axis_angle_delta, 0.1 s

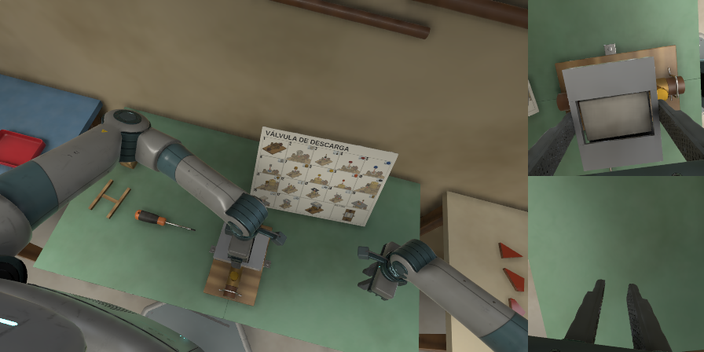R 427 -435 147, 0 0 -100, 99 -12 0, 31. L 379 -76 157, 0 0 -100, -99 -13 0, 106. Base. Camera 165 -131 1037, 45 8 -89, 36 -93 10

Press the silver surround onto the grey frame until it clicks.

right position: 0.0 0.0 0.0; rotation: -1.00 0.04 0.00 0.1
left position: 0.0 0.0 -0.1; rotation: 0.07 0.14 0.99 0.3; gripper: 9.6
base: 0.0 0.0 0.0
